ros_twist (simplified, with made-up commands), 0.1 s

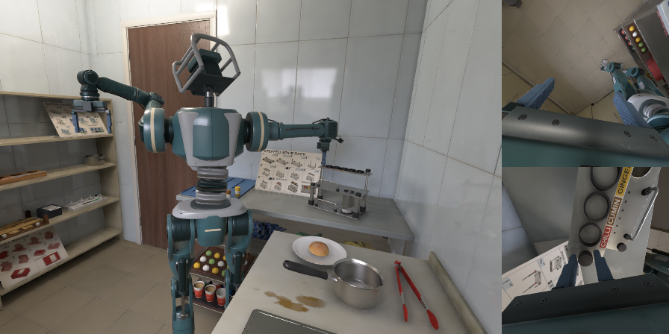R 243 -685 248, 0 0 -100, -86 50 0, 30. L 154 472 425, 0 0 -100, 0 -100 0, 110. Base. Camera -1030 91 519, 94 -25 -22, -25 -97 3

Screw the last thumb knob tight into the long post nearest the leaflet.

right_twist: {linear: {x: -0.002, y: -0.004, z: 0.001}, angular: {x: 0.05, y: -0.02, z: 2.05}}
right_gripper: {position: 0.030}
left_twist: {linear: {x: 0.000, y: 0.000, z: 0.000}, angular: {x: 0.00, y: 0.00, z: 0.00}}
left_gripper: {position: 0.110}
cmd_vel: {linear: {x: 0.000, y: 0.000}, angular: {z: 0.00}}
